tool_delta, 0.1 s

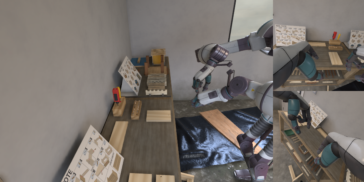R 357 592 975, 0 100 -1, -96 0 -29, 7, tips 22 38 153, 24 78 155, 8 54 93. L 308 583 826, -4 82 58, 99 -3 10, 38, tips 22 -18 153, 22 -98 154, 8 -54 93. Base. Camera 1704, -5 49 87, 100 9 0

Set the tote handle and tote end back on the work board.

R500503502500500500501t500500500i500500500m500500500 L499497501500500500499t500500500i500500500m500500500 B468487500
